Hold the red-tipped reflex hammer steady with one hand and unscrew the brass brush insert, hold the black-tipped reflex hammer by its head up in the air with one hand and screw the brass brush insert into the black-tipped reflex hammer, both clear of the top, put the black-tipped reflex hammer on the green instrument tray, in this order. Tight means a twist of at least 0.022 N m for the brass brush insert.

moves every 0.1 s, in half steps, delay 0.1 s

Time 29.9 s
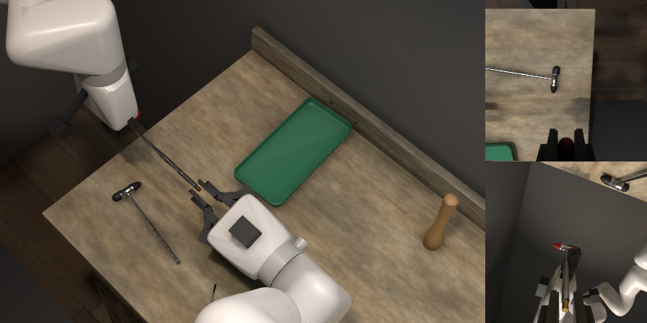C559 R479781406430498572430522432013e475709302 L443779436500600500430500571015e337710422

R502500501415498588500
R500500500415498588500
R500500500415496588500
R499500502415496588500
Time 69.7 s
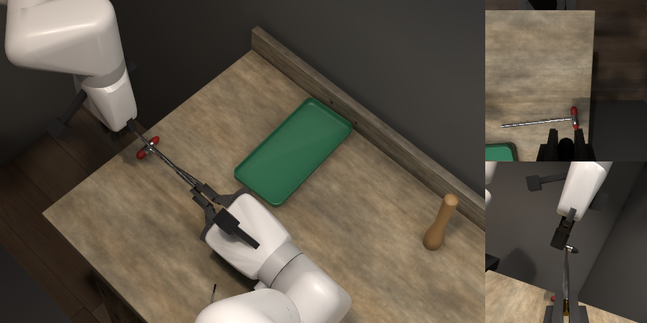C559 R479781406430498571567462564005e474708302 L443778435500600500430500571015e337709422

R497500501438498563500
R497500501419496583500
R497500501415496588500
R497500501412498589500
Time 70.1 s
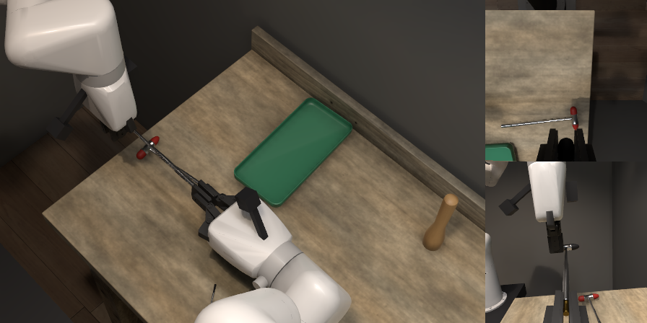C559 R479781406430497571569520569005e475709302 L443778435500600500430500571015e337709422

R497498501412498589500
R497500501412498589500
R497500501415496588500
R497500501415496588500
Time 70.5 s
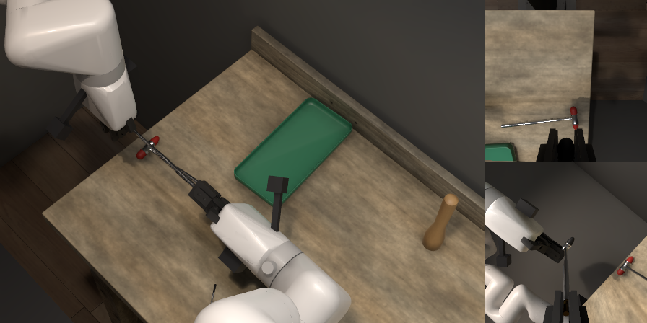C559 R479781406430498571535586537005e474708302 L443778435500600500430500571015e337709422

R497500501415498588500
R497498501413498587500
R497500501412496589500
R497498501412496589500
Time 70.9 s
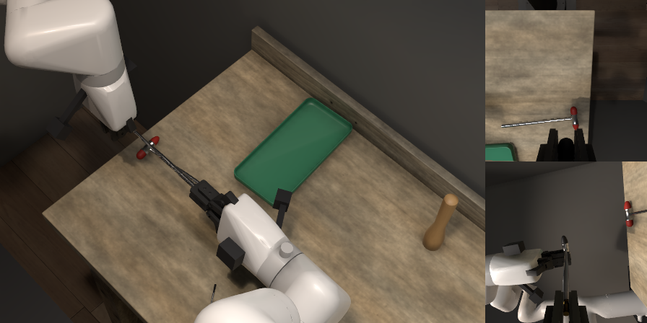C559 R479781406430498571470592474005e475709302 L443778435500600500430500571015e337710422

R497500501414498589500
R496500500415498588500
R497500501415496588500
R497498501416496586500
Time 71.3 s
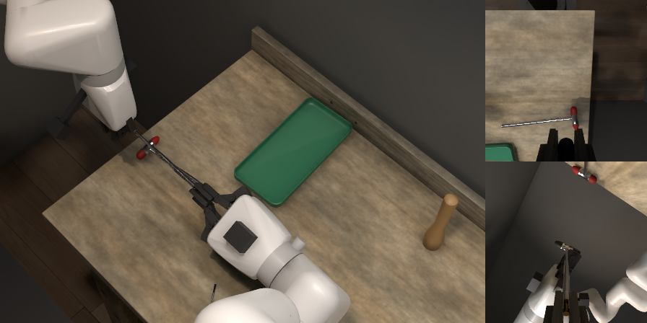C559 R479781406430497571432532434005e475709302 L443778435500600500430500571015e337709422

R497498501413496587500
R497500501413496587500
R497500501415496588500
R497500501415498588500
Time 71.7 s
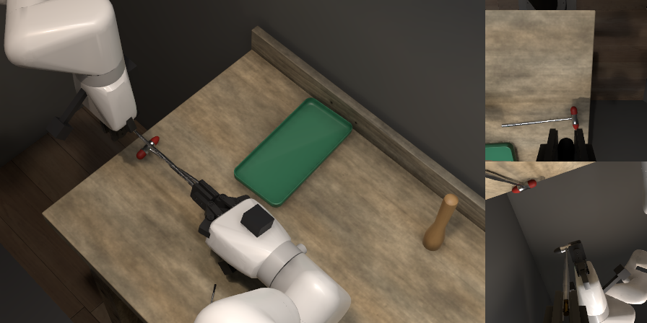C559 R479781406430498571438452438005e475709302 L443778435500600500430500571015e337709422

R497498501412498589500
R497498501415496588500
R499500502415496588500
R499500502415496588500
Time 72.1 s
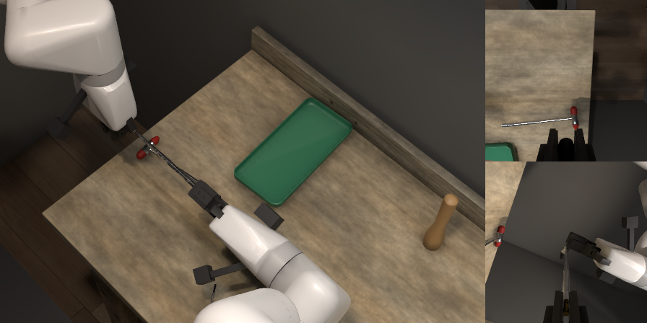C559 R479781406430498571478406475005e474708302 L443778435500600500430500571015e337709422

R499500502415498588500
R497500501415498588500
R497500501419498583500
R499498502447498554500
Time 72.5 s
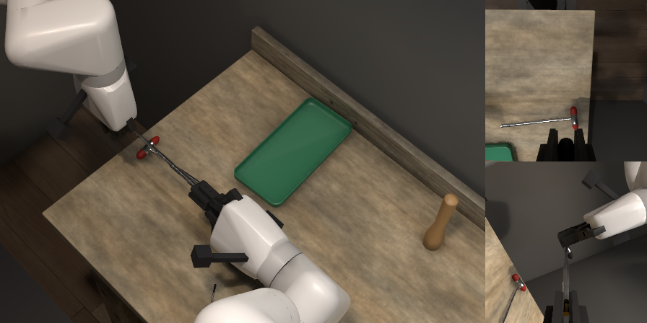C559 R479781406430498572536412532005e475709302 L443778435499600500430499571015e337709422

hold
hold
R497500501500500500500
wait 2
R497500501501500498510
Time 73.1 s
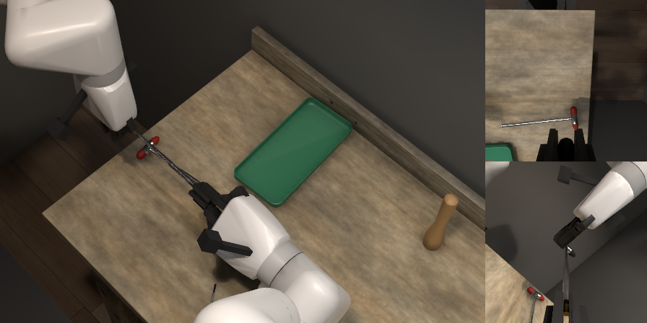C559 R479781406430498571550427546005e474708302 L443778435500600500430500571015e337709422

R497500501501500498507
R499500502
R502500501
R502500501518500482500
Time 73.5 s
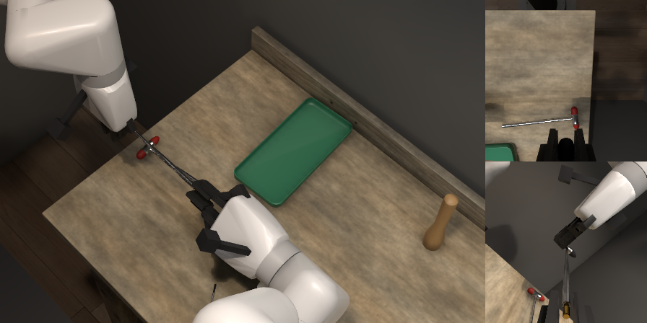C559 R479781406430498571549426546013e474708302 L443778435500600500430500571015e337709422

R500500500549502450500
R500500500574502425500
R501500498586502415500
R500500500587502413500
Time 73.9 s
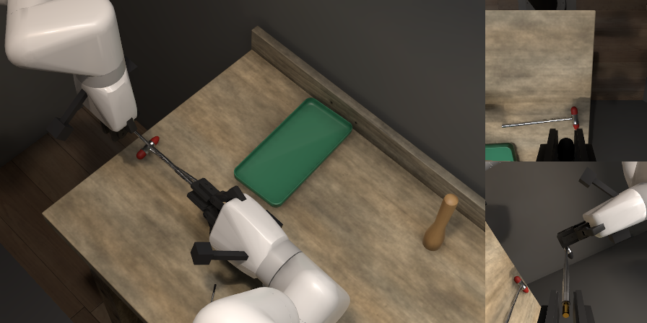C559 R479781406430498571526406522013e474708302 L443778435500600500430500571015e337709422

R503500499585504412500
R500500500586504411500
R500500500585502412500
R500500500585502412500
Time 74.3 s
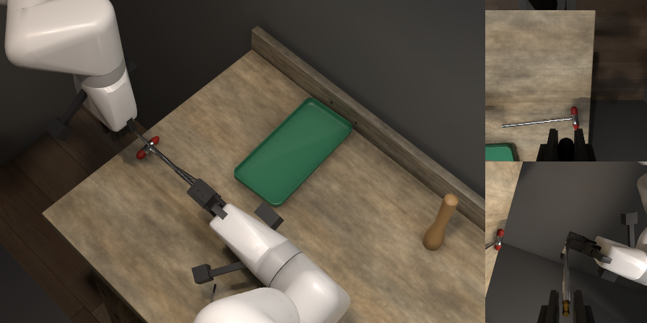C559 R479781406430498572461417460013e474709302 L443778435500600500430500571015e337709422

R500500500587502413500
R500500500588502411500
R500500500585504412500
R500500500585504412500
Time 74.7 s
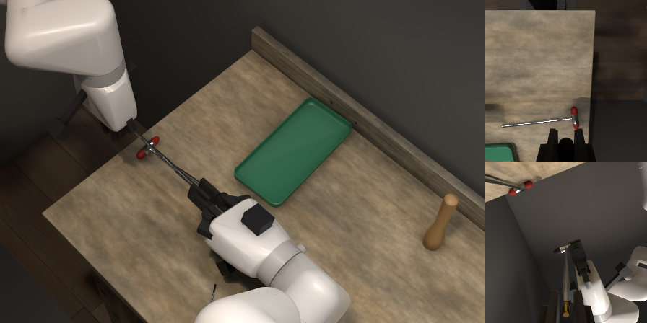C559 R479781406430497571431476431013e475709302 L443778435500600500430500571015e337709422

R499500497585502412500
R500500500585502412500
R500498500587502413500
R500500500587502413500
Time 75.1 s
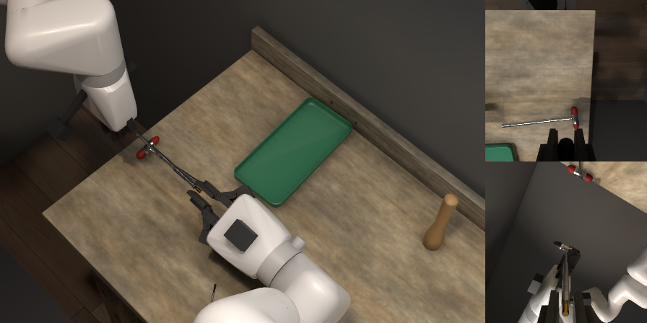C559 R479781406430498571444564447013e474708302 L443778435500600500430500571015e337709422

R500502500585502412500
R503500499585504412500
R500500500587504413500
R500500500587502413500
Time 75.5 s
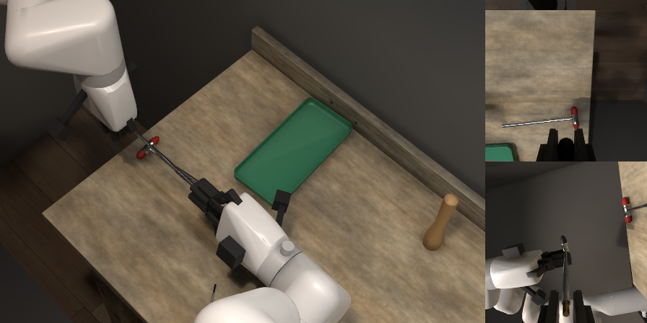C559 R479781406430498571488599491013e474708302 L443778435500600500430500571015e337709422

R500500500586502411500
R500500500585502412500
R501500498587502413500
R500502500587502413500
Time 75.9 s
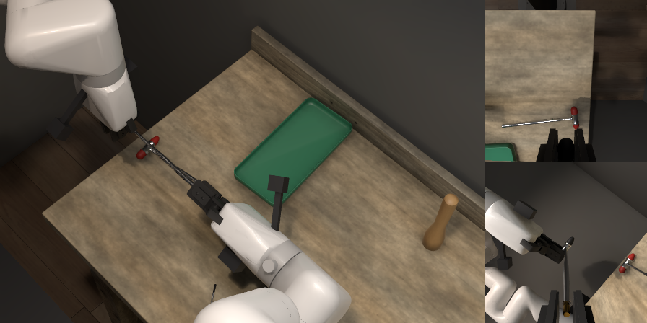C559 R479781406430498571550570551013e475709302 L443778435500600500430500571015e337709422

R502498501587504413500
R500500500585504412500
R498500499585504412500
R500500500567502430500
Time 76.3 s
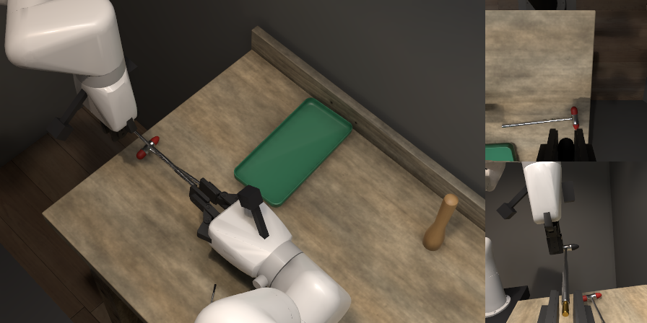C559 R479781406430498571571494570013e474708302 L443778435500600500430500571015e337709422

R500500500536500462500
R502500501512500488500
hold
R500500500500500500487
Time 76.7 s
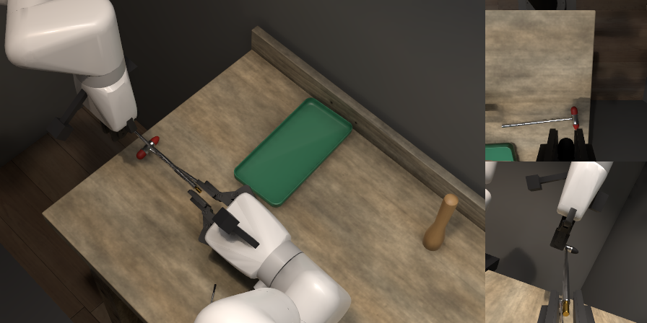C559 R479781406430497571566461564013e475709302 L443778435500600500430500571015e337709422

hold
hold
hold
hold
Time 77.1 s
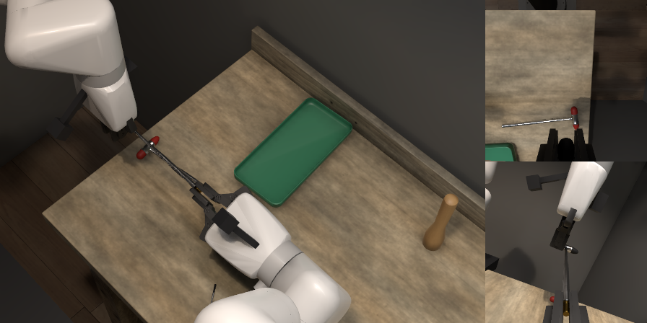C559 R479781406430498571566461564005e475709302 L443778435500600500430500571015e337709422

hold
R500500500482500518500
R500500500451498550500
R500500500426498575500
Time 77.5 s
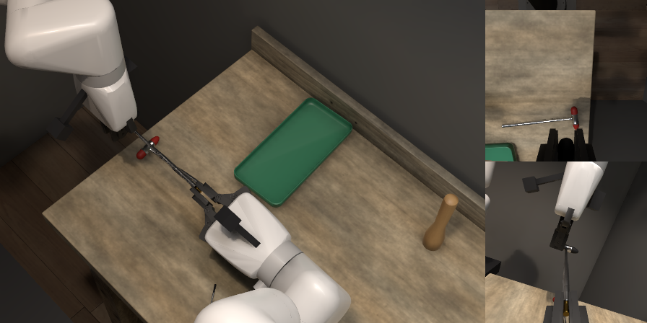C559 R479781406430498571570479568005e474708302 L443778435500600500430500571015e337709422

R500500500416498586500
R500500500415498588500
R500500500415498588500
R500500500415498588500
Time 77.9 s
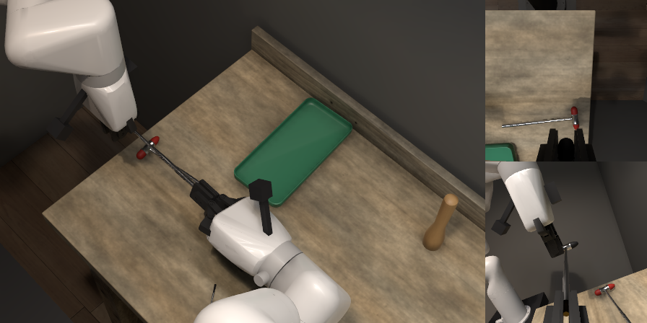C559 R479781406430498571561549562005e474708302 L443778435500600500430500571015e337709422

R500500500413496587500
R500500500415496588500
R500500500415498588500
R500500500415498588500
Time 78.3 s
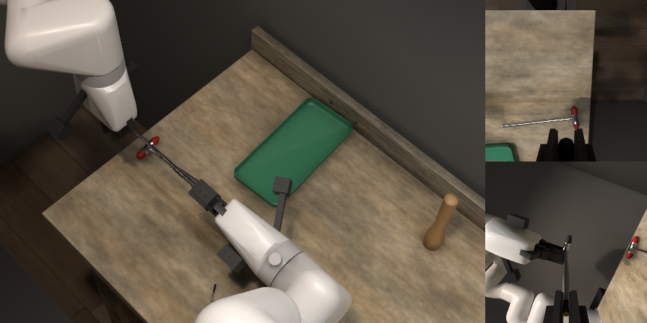C559 R479781406430497571514597517005e475709302 L443778435500600500430500571015e337709422

R500500500412498589500
R500500500415496588500
R500500500416498586500
R500500500413498587500
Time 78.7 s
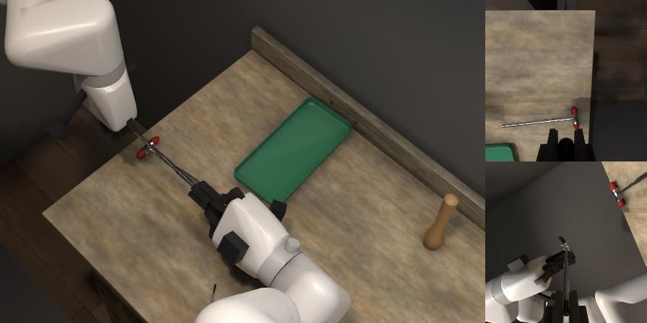C559 R479781406430497571452575455005e475709302 L443778435500600500430500571015e337709422

R500500500413498587500
R500500500414496589500
R500500500415498588500
R500500500415498588500
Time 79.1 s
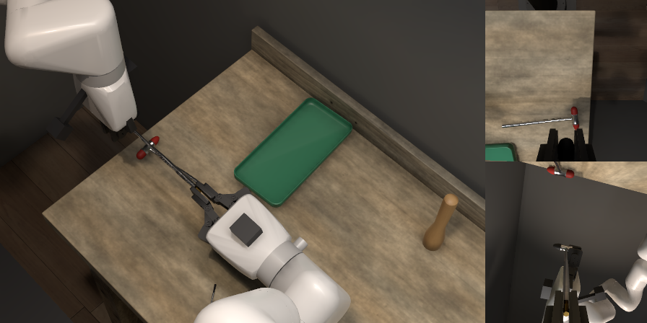C559 R479781406430497571429501430005e475709302 L443778435500600500430500571015e337709422

R500498500415498588500
R499500502415496588500
R500500500415496588500
R500500500416498586500
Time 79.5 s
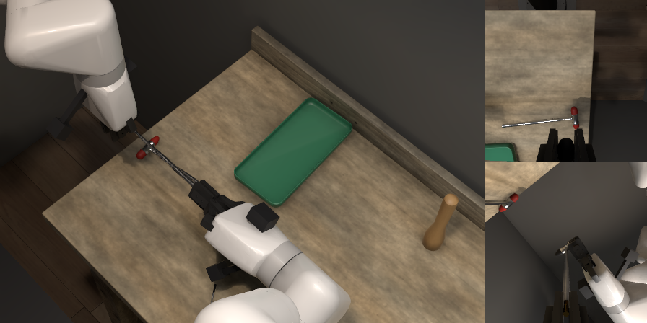C559 R479781406430497571447434446005e475709302 L443778435500600500430500571015e337709422

R500500500413498587500
R500500500413498587500
R499500502412496589500
R500500500415498588500
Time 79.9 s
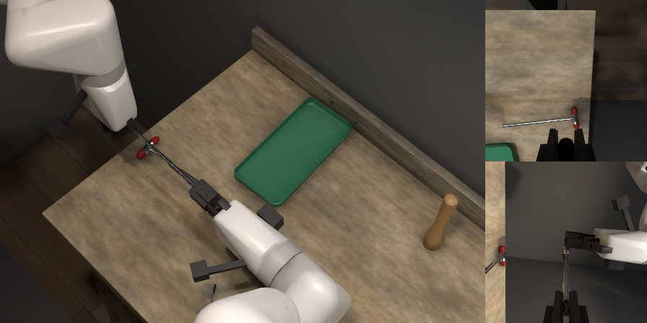C559 R479781406430498571508400504005e474708302 L443778435500600500430500571015e337709422

R500500500415498588500
R500500500430498570500
R499500502464498538500
hold
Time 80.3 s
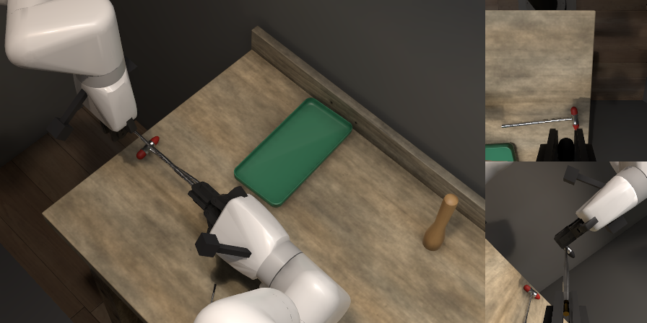C559 R479781406430498571548424545005e475709302 L443778435500600500430500571015e337709422

R500500500499500502500
hold
R500500500
R500500500500500500510
R500500500500500500507
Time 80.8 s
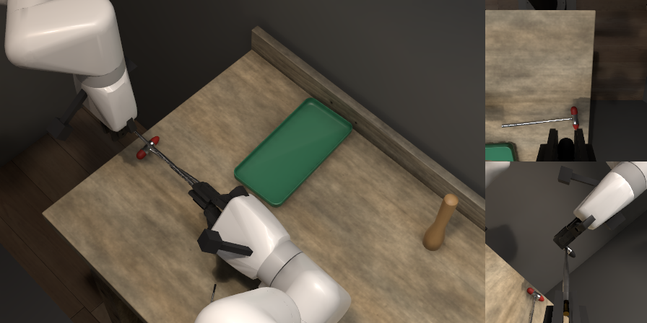C559 R479781406430497571549426546006e475709302 L443778435500600500430500571015e337709422

hold
R499500502
R499500502505502494500
R500500500532502467500
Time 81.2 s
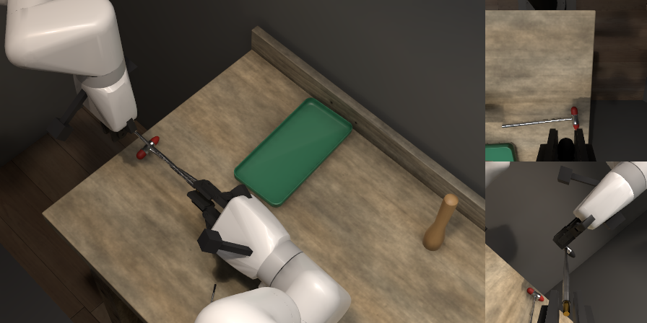C559 R479781406430497571549426546013e475709302 L443778435500600500430500571015e337709422

R499500497563502435500
R501500498581502417500
R500500500584502414500
R500500500584502414500
